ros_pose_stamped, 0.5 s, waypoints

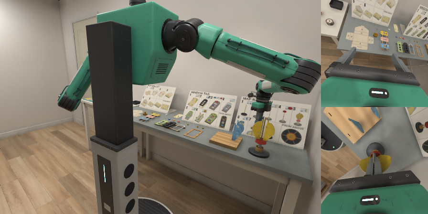R 497 -532 185, 0 0 -100, 84 -54 0, 2. L 330 560 302, 76 -22 -61, -17 -97 15, 110. Base. Camera -557 -529 500, 81 53 -26, 55 -83 2
right_pose: {position: {x: 0.4969, y: -0.5323, z: 0.1854}, orientation: {x: -0.876, y: -0.482, z: -0.002, w: 0.000}}
right_gripper: {position: 0.0018}
left_pose: {position: {x: 0.3299, y: 0.5598, z: 0.3019}, orientation: {x: 0.896, y: -0.043, z: 0.429, w: 0.105}}
left_gripper: {position: 0.1100}
base: {forward: 0.0000, left: 0.0000, turn_left: 0.000}

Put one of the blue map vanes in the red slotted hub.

right_pose: {position: {x: 0.4969, y: -0.5323, z: 0.1734}, orientation: {x: -0.878, y: -0.480, z: -0.002, w: 0.000}}
right_gripper: {position: 0.0000}
left_pose: {position: {x: 0.3299, y: 0.5604, z: 0.3015}, orientation: {x: 0.896, y: -0.043, z: 0.429, w: 0.105}}
base: {forward: 0.0000, left: -0.0001, turn_left: 0.000}
